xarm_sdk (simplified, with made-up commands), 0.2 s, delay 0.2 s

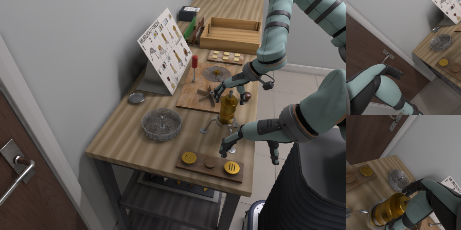R 441 -80 180, 0 -1 -100, 100 6 0, 71, tips 13 -3 104, 18 81 105, 3 80 105. L 381 260 319, 0 0 -100, -100 0 0, 81, tips 13 10 103, 18 -89 104, 3 -90 105. Base. Camera 440 589 709, 22 -70 -68, -96 -28 -2
right.set_servo_cartesian([441.4, -80.1, 180.1, -179.9, 0.5, 93.5])
right.set_gripper_position(744)
right.move_thumb(13.0, -2.6, 104.1)
right.move_index(17.7, 80.6, 105.5)
right.move_middle(3.3, 80.4, 105.3)
left.set_servo_cartesian([380.9, 260.3, 319.3, -180.0, -0.2, -90.0])
left.set_gripper_position(850)
left.move_thumb(12.7, 10.3, 103.3)
left.move_index(17.8, -89.0, 104.3)
left.move_middle(3.4, -89.5, 105.2)
base.move(0.0, 0.0, 0.0)

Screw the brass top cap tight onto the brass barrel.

right.set_servo_cartesian([440.6, -81.9, 180.5, -179.6, 0.2, 130.8])
right.set_gripper_position(620)
right.move_thumb(13.0, 4.4, 104.1)
right.move_index(17.7, 76.6, 105.5)
right.move_middle(3.3, 75.4, 105.3)
left.set_servo_cartesian([380.8, 259.7, 319.5, -179.9, -0.1, -89.9])
base.move(-0.1, -0.1, 0.0)
